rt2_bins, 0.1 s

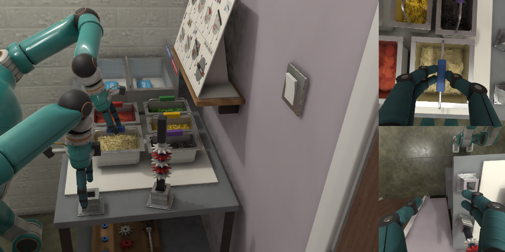R 364 -328 989, 0 0 -100, 0 100 0, 77, tips 0 -47 146, 12 46 147, -12 46 147. L 449 5 959, 34 0 -94, -1 -100 -1, 10, tips 0 13 145, 12 -15 146, -12 -14 146. Base. Camera 438 -1108 1631, 19 84 -51, 98 -19 5

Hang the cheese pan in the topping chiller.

0 128 128 128 128 128 128 100 128 128 128 128 128 128 128 128 128 129 131 144 128 128 128 255 128 128 128 128 129 128 128 128 127 128 128 128
